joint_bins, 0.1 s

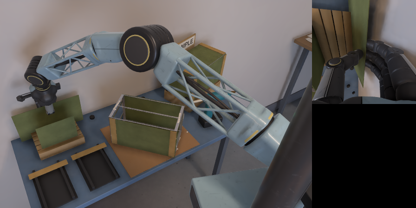R joints -40 67 19 56 -43 42 52, 758 702 158, 39 14 -91, 85 32 42, 1, tips 0 -14 176, 30 10 178, 0 10 179, -30 11 178. Torso joints 571. Base. Camera -243 426 986, 74 -16 -65, -19 -98 3

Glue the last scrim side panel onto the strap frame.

129 129 131 124 131 134 123 0 128 133 125 128 125 126 128 126 126 128 125 127 128 128 128 128
